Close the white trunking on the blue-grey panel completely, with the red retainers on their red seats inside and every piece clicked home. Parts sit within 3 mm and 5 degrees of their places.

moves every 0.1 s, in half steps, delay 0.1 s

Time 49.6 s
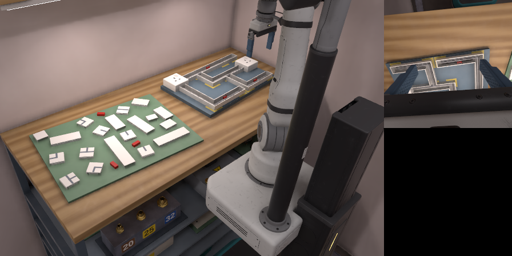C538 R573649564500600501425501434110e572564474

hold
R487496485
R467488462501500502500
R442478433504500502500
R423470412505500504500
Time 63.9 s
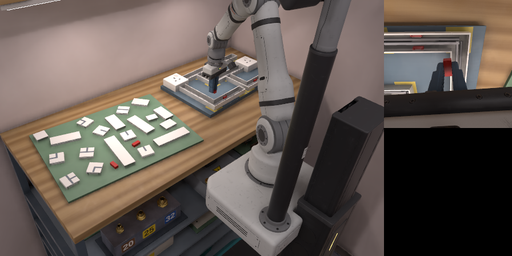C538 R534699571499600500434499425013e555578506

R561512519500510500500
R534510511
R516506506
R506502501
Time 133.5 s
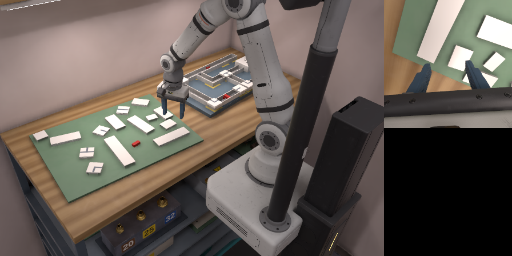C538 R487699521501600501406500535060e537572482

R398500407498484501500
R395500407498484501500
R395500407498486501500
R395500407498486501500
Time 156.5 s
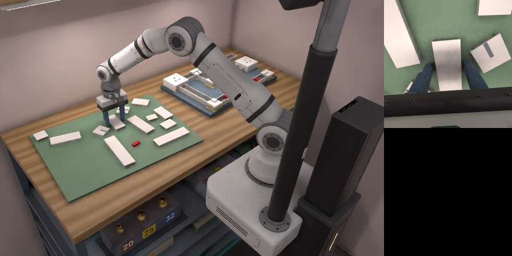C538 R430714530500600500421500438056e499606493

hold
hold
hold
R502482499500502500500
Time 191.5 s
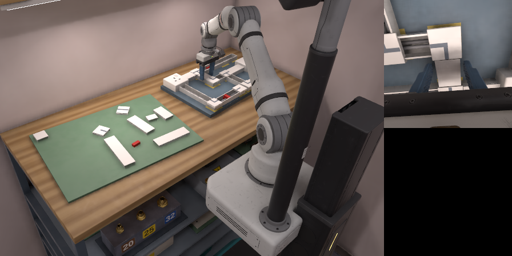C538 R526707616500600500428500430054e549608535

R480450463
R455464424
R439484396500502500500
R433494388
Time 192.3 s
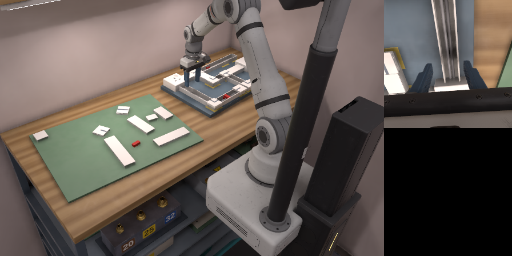C538 R507699582500600501427500431054e542589515

R434500390498502501500
R435500387498504501500
R437502390
R440506398
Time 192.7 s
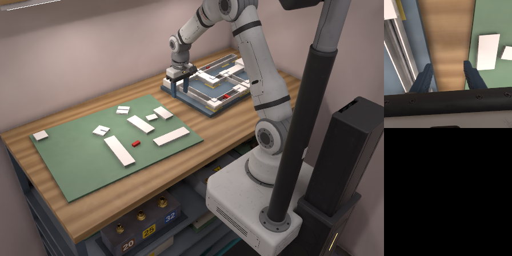C538 R493699560500600500426500433054e536583503

R449510414
R462512434500502500500
R476510458
R489506481
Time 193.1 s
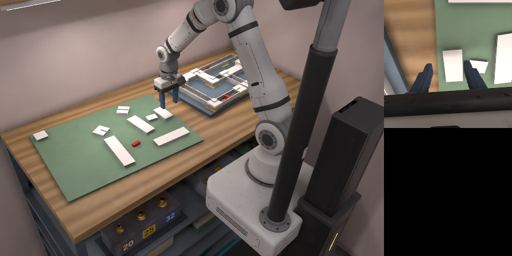C538 R484701543501600501425501434054e532580495

hold
R500500500498500501500
hold
hold
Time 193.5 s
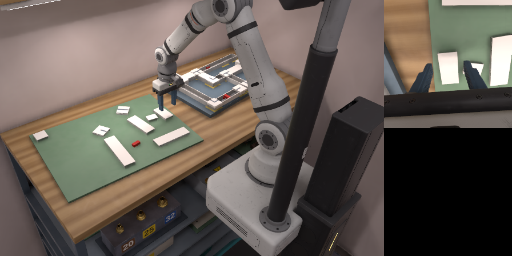C538 R483702542500600500425500434054e531580494

R501522502
R503544501
R503554501
R500548500
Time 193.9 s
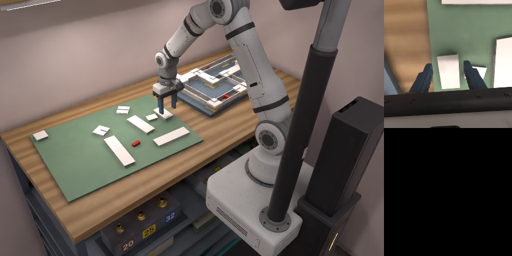C538 R483708542500600500425500434054e529582496

R500536500
R500524500
R500510500
hold
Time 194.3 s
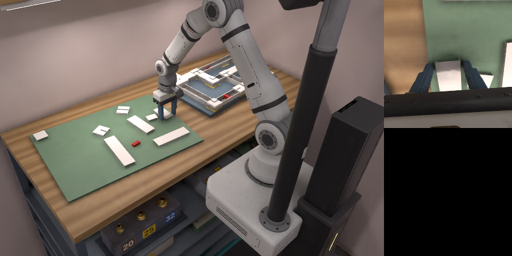C538 R483714542500600500425500434054e526585499

hold
hold
R500500500500500500478
hold
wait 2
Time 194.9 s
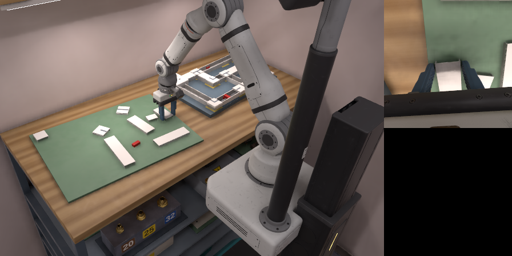C538 R483714542500600500425500434043e526586499

hold
hold
R502494499
R503468501
R509440506
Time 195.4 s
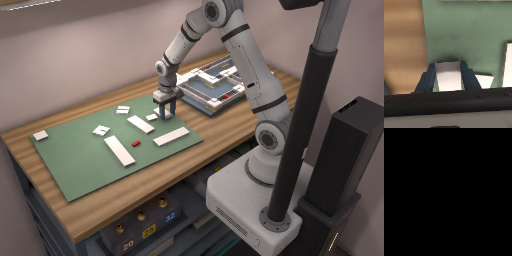C538 R483714542500600500425500434042e526586499

R532424526
R562430548500498500500
R587454567
R598480576500498500500
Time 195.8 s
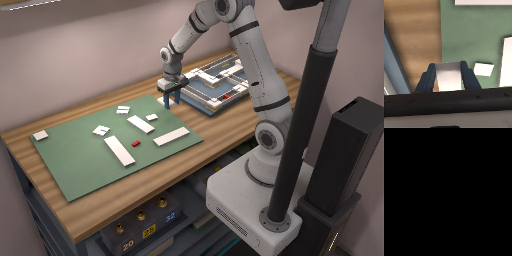C538 R489701547500600500426500433042e534579496

R603496580
R604500582
R603500580501498497500
R603500580
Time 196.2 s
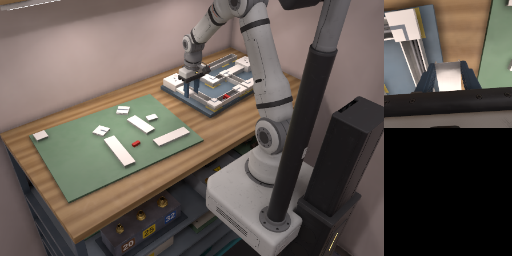C538 R510699563499600500426499433042e544579502

R603500580502498499500
R603500580500498500500
R603500580500498500500
R601502581502498499500
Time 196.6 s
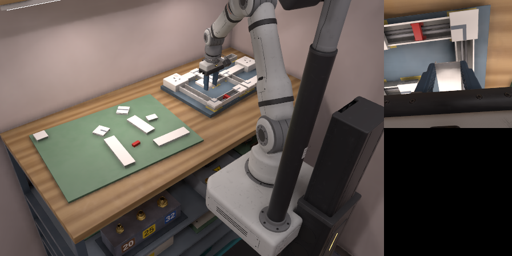C538 R531698579500600500427499431042e553582511

R603502580502498499500
R602502578
R596504573
R584508566502498499500
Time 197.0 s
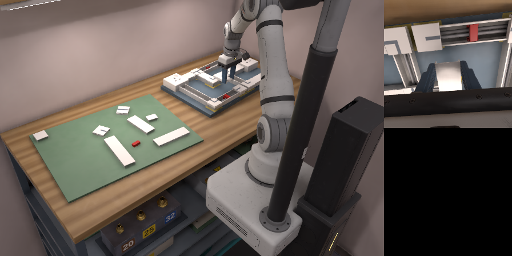C538 R552699595500600500428499431042e562587520

R564512551
R546514536
R526510521
R514504510
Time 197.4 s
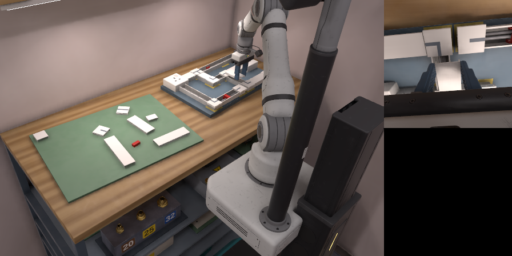C538 R566701606500600500429500430042e569594527

hold
R500500500
hold
hold
R500510500
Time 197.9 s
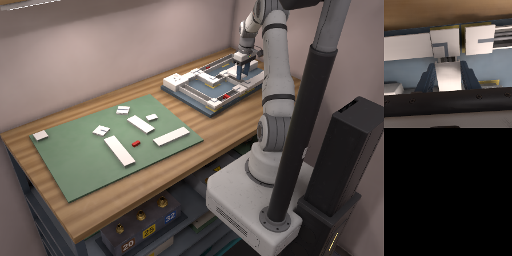C538 R568702608500600500429500430042e569595528

R499520503
R499524503
R500522500
R501522497
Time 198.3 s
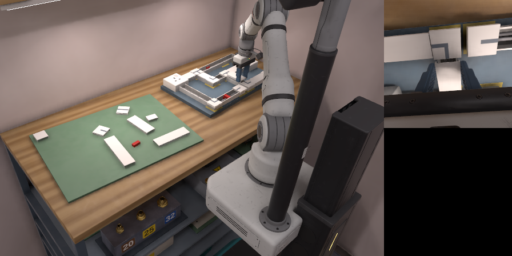C538 R568705608500600500429500430042e569597530

R502524499
R500524500
R500526500
R500526500
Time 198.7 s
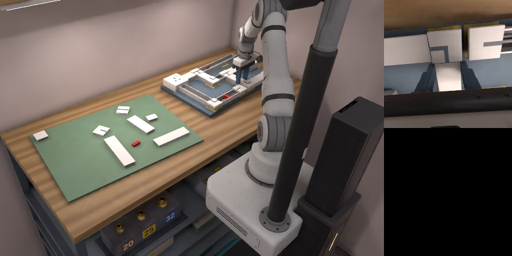C538 R568708608500600500429500430042e569598531

R500524500
R500512500
R500498500
R500496500
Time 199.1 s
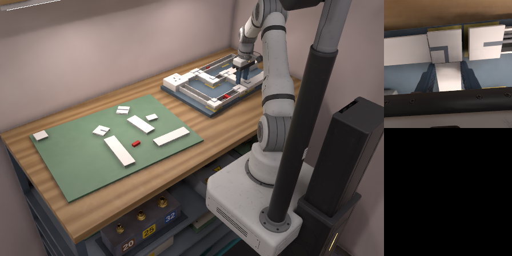C538 R568708608500600501429501430042e569598531

hold
hold
R500496500500500500512
hold
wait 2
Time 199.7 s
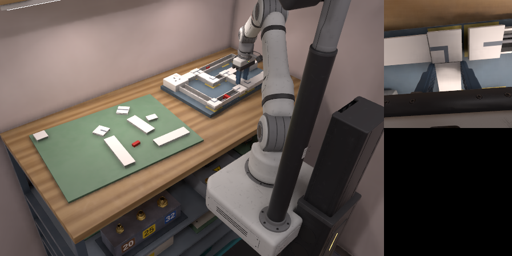C538 R568708608500600500429501430042e569598531

hold
hold
R497486495
R488458489
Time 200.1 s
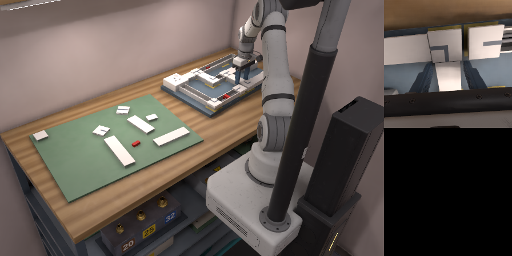C538 R568708608500600500429500430054e569598531

R463448470
R426462441
R399484419
R390494413
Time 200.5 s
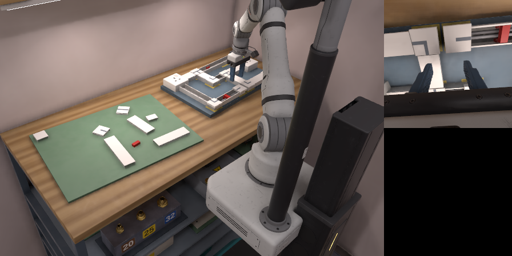C538 R557700600500600501429501430054e566591524

R391498412498498501500
R391500412
R389500411
R389500411
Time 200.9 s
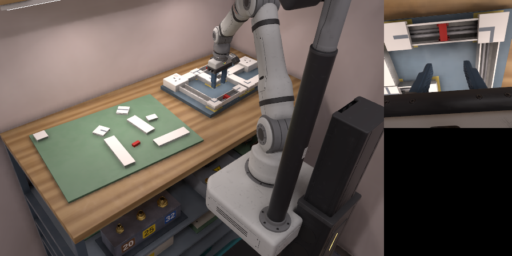C538 R535699582500600500429500429054e556583513

R390498410
R391498412
R389500411500498500500
R389500411
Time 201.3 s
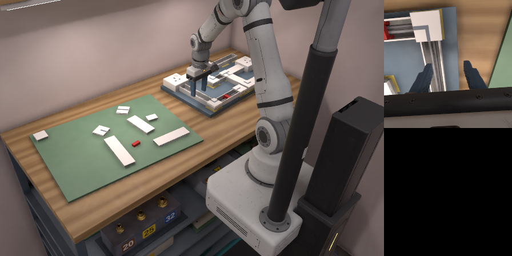C538 R512699564500600500429500429054e546579504

R390500413
R390500413
R390500413
R387500412498498501500
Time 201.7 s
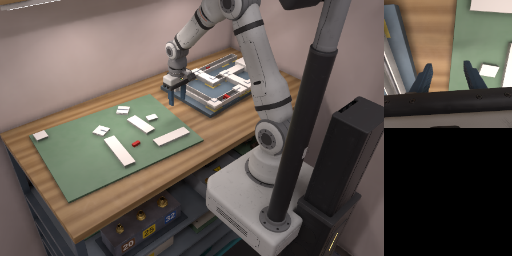C538 R490699546501600501430501429054e536578495

R392502416
R400506421
R415510432
R432514447
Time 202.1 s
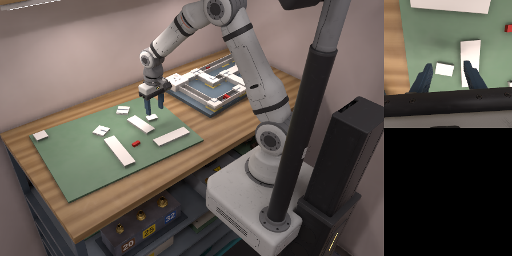C538 R469700529501600500430501428054e526580488

R456514467
hold
R496502498
hold
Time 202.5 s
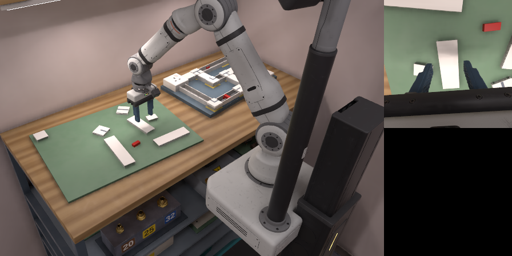C538 R461702523500600500431500428054e520583486

hold
R500520500
R500542500
R500554500
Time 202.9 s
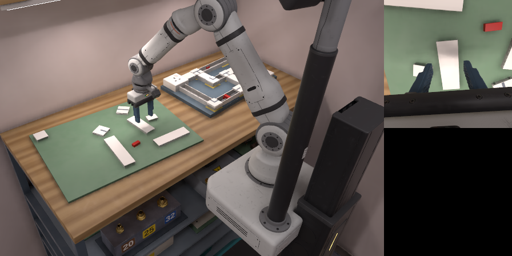C538 R461705523500600500430500428054e519583486

R499548498
R500534500
R502524499
hold
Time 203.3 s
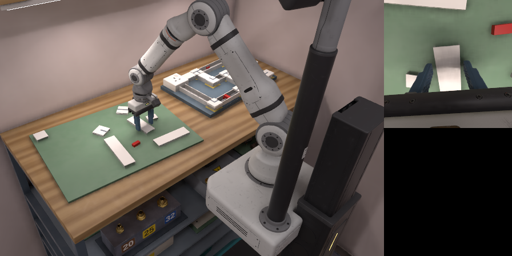C538 R461713523500600500431500428054e515587489

hold
hold
R500500500
R500500500500500500478
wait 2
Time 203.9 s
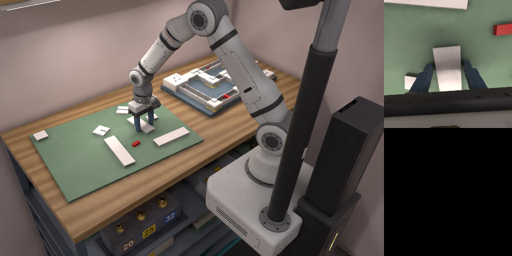C538 R461714523500600500431500428054e514588489

hold
hold
hold
R500494500500502500500
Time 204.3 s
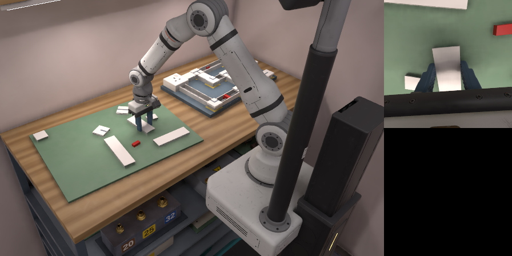C538 R461714523500600500431500428042e514588489

R501468502500504500500
R509440506500510500500
R539424522500530500500
R573430540500548500500
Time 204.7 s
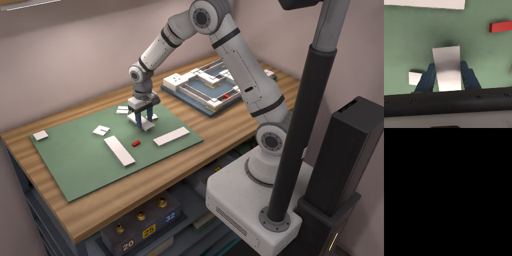C538 R461708524500600500428500430042e517585488

R599456556500558500500
R610480565500560500500
R614496568501560497500
R614498568501560497500
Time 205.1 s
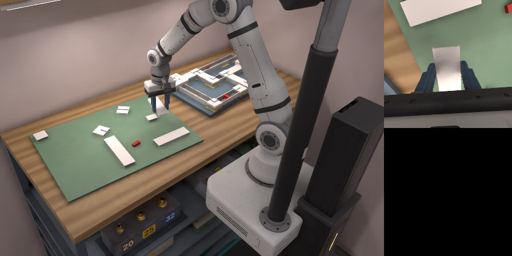C538 R479699534499600500408499462042e531578489

R616500566502560499500
R616500566502560499500
R617500568502560499500
R616502566499560498500
